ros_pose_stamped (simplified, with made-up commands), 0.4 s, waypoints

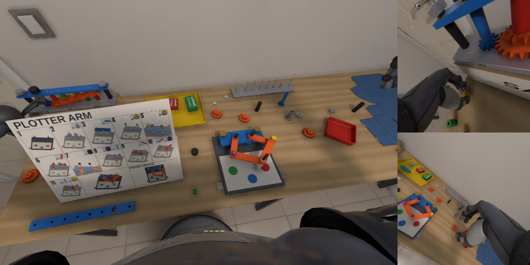R 300 -420 1189, 0 0 -100, 100 7 0, 30, tips 16 24 124, 24 69 126, 7 70 125, -10 40 66, -22 39 59. L 572 588 830, 0 -1 -100, -59 -81 0, 9, tips 15 -35 124, 23 -58 125, 6 -60 125, -10 -40 61, -21 -40 55. Base. Camera 121 -9 1393, 55 -8 -83, -14 -99 0
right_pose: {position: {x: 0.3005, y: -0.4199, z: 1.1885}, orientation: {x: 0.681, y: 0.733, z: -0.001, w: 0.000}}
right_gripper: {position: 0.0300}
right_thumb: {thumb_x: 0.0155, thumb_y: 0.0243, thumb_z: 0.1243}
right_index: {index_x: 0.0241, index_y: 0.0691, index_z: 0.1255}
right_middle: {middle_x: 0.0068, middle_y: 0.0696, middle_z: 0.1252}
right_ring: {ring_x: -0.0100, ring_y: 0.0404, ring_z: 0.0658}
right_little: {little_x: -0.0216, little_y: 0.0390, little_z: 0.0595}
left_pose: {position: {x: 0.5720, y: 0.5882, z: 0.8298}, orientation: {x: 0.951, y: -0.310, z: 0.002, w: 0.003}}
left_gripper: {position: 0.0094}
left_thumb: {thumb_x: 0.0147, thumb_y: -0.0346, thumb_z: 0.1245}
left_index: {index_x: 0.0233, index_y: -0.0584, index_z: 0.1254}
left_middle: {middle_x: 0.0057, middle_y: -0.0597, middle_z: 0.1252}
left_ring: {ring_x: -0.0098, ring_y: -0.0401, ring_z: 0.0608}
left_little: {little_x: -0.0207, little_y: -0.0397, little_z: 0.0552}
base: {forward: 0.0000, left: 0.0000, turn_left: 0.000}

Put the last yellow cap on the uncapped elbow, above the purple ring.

right_pose: {position: {x: 0.3001, y: -0.4202, z: 1.1885}, orientation: {x: 0.679, y: 0.734, z: -0.002, w: 0.001}}
right_gripper: {position: 0.0302}
right_thumb: {thumb_x: 0.0156, thumb_y: 0.0244, thumb_z: 0.1243}
right_middle: {middle_x: 0.0070, middle_y: 0.0694, middle_z: 0.1252}
right_ring: {ring_x: -0.0100, ring_y: 0.0404, ring_z: 0.0650}
right_little: {little_x: -0.0212, little_y: 0.0388, little_z: 0.0595}
left_pose: {position: {x: 0.5726, y: 0.5884, z: 0.9279}, orientation: {x: 0.950, y: -0.311, z: -0.002, w: -0.001}}
left_gripper: {position: 0.0000}
left_thumb: {thumb_x: 0.0161, thumb_y: -0.0497, thumb_z: 0.1195}
left_index: {index_x: 0.0218, index_y: -0.0507, index_z: 0.1226}
left_middle: {middle_x: 0.0055, middle_y: -0.0522, middle_z: 0.1221}
left_ring: {ring_x: -0.0098, ring_y: -0.0410, ring_z: 0.0574}
left_little: {little_x: -0.0210, little_y: -0.0400, little_z: 0.0524}
